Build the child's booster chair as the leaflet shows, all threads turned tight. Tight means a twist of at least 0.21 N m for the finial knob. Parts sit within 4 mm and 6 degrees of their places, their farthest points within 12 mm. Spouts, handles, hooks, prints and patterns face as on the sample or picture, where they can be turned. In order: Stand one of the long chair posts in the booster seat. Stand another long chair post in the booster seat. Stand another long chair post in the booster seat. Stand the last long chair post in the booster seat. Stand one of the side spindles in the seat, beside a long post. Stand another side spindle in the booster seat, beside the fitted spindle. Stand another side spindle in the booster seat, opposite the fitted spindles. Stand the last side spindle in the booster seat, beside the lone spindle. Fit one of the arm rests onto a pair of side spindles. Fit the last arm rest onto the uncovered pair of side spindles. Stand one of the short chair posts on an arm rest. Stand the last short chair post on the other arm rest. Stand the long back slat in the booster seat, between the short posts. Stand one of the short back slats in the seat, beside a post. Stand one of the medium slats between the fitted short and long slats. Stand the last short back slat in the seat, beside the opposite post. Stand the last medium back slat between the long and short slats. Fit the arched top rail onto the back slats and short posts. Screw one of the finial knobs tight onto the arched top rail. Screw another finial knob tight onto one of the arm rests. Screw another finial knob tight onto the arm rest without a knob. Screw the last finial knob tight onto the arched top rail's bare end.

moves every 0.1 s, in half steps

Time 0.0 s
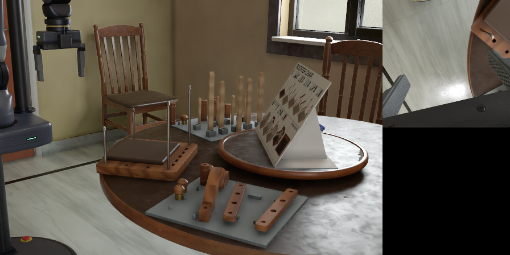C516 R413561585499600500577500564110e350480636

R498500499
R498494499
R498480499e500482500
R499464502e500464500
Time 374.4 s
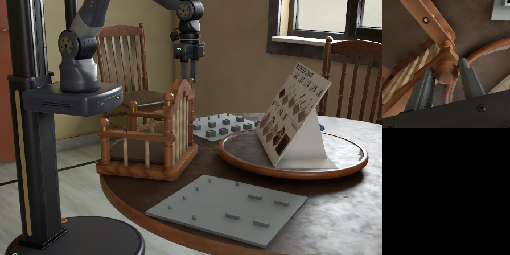C516 R502575646500600500548500588035e439473682

R498498499500388500500
R498498499500390500500
R497498501500390500500
R499500502500388500500
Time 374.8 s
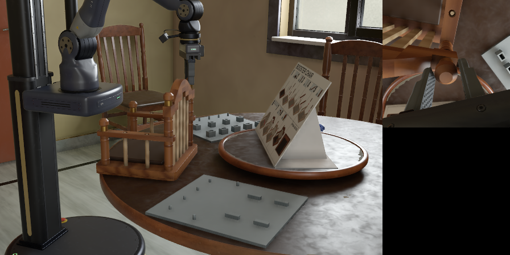C516 R502575646500600500467500594035e439473682

R499498502500390500500
R498498499498390499500
R498498499498388499500
R497500501500390500500
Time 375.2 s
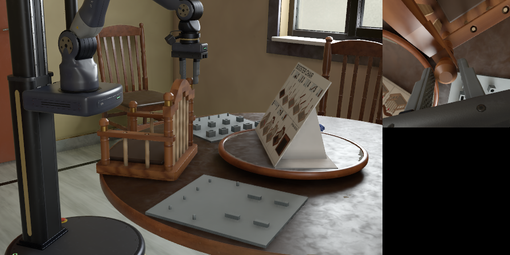C516 R502574646500600500408500539035e439473682

R497500501500390500500
R498500499500388500500
R498498499500388500500
R500498500500388500500
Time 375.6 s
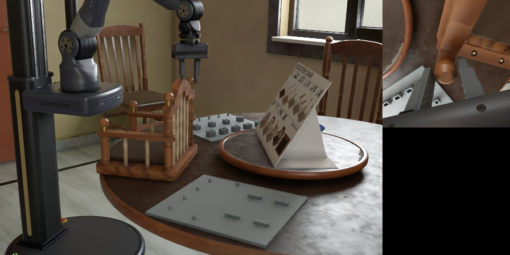C516 R502575646499600501409500458035e439473682

R499498502498398499500
R497500501498436499500
R497498501500476500500
R498498499
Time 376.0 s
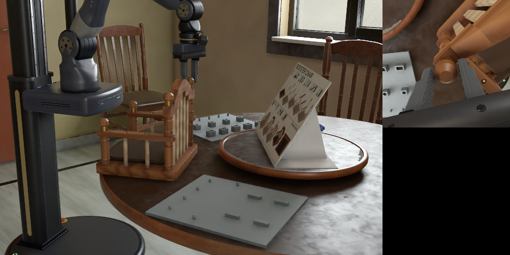C516 R502574646500600500433500426035e439473682

R498500499500500500465
hold
hold
hold
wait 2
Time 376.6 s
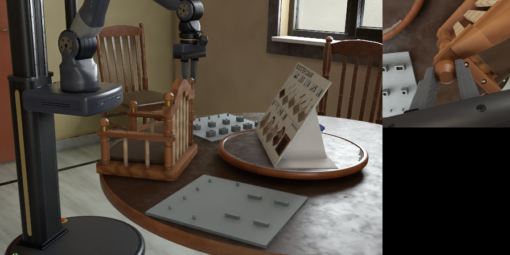C516 R502575646500600500432500426027e439473682

R497498501500548500500
R497498501500594500500
R497498501500610500500
R497498501500610500500
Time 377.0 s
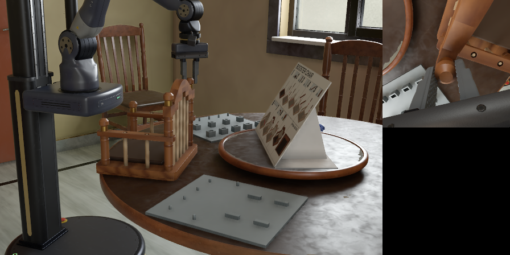C516 R502575646500600500404500472027e439473682

R497498501500612500500
R497498501500612500500
R497498501501612498500
R497498501501612498500
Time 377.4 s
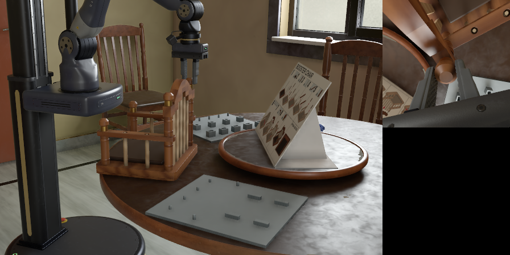C516 R502575646499600500415500553027e439473682

R497498501500610500500
R497498501500610500500
R497498501500612500500
R497498501500612500500
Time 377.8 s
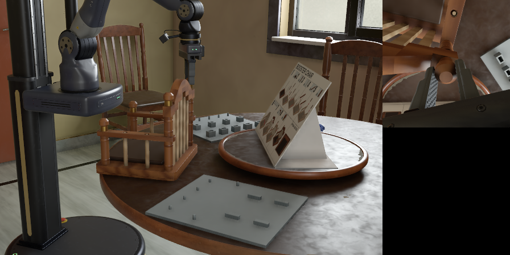C516 R502575646499600500482500598027e439473682

R497498501500610500500
R497498501500610500500
R497498501501612498500
R497498501501612498500
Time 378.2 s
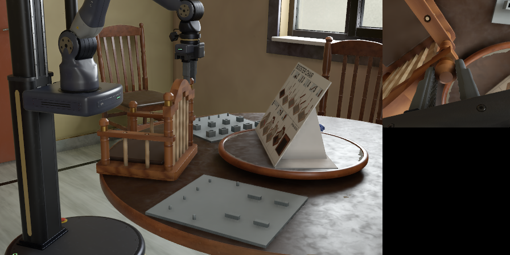C516 R502575646499600500561500579027e439473682

R497498501500610500500
R497498501501612498500
R497498501501612498500
R497498501500612500500
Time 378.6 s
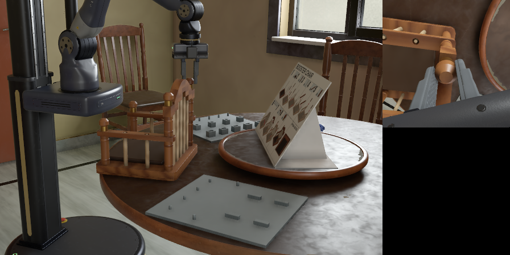C516 R502575646499600500600501508027e439473682

R497498501501612498500
R497498501501610498500
R497498501500612500500
R499498502500610500500
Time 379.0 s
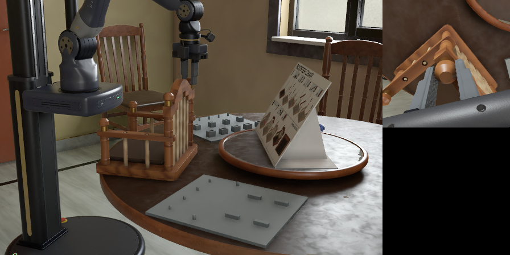C516 R502575646499600500573501431027e439473682

R499498502500610500500
R499498502500612500500
R497498501500612500500
R497498501500604500510
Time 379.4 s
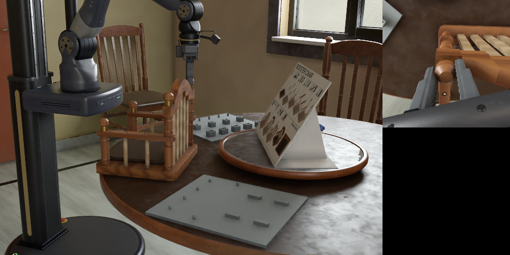C516 R502575646499600500498500400027e439473682

R497498501500566500508
hold
hold
hold
hold
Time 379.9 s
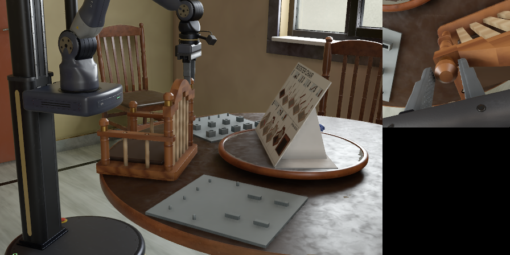C516 R502575646499600500470500405035e439473682

R500500500500454500500
R500500500500410500500
R497500501500394500500
R497498501498392499500
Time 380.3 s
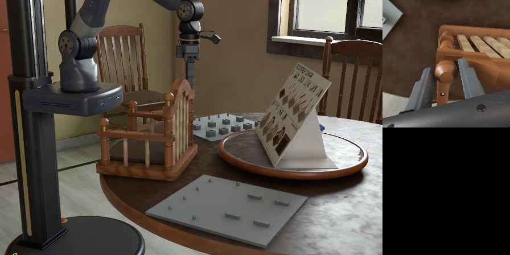C516 R502575646499600500522500402035e440473682

R498498499498390499500
R498498499500390500500
R498500499500392500500
R497498501500392500500
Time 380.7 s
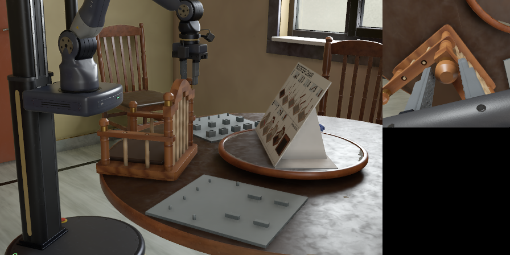C516 R502575646500600500586500450035e439473682

R499498502500390500500
R500498500500390500500
R498500499500392500500
R497500501500392500500
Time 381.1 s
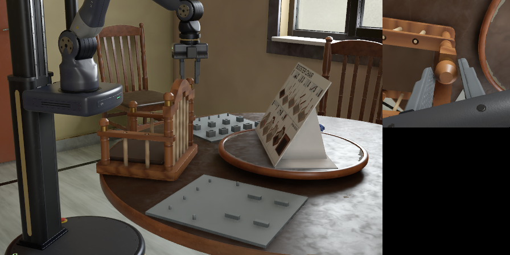C516 R502575646500600500596500529035e439473682

R497500501500390500500
R498498499500392500500
R498498499499392502500
R499498502497392501500
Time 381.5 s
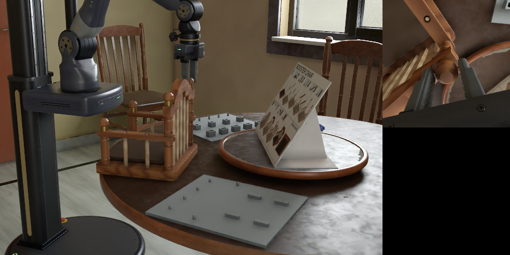C516 R502575646499600500544500590035e439473682

R499500502500390500500
R497498501500392500500
R498498499500392500500
R498498499500392500500
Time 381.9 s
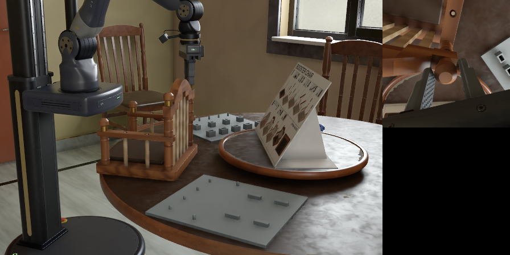C516 R502575646500600500465500594035e439473682

R498500499500390500500
R497500501500392500500
R497498501500390500500
R497498501500392500500
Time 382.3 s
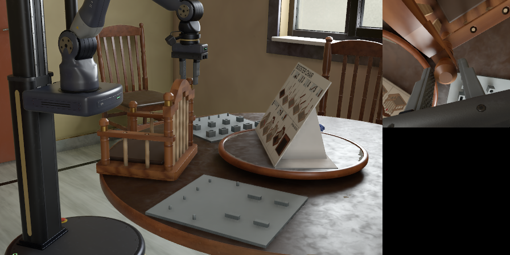C516 R502575646499600500408499538035e439473682

R500498500498390499500
R500500500498392499500
R497500501500390500500
R497500501500400500500
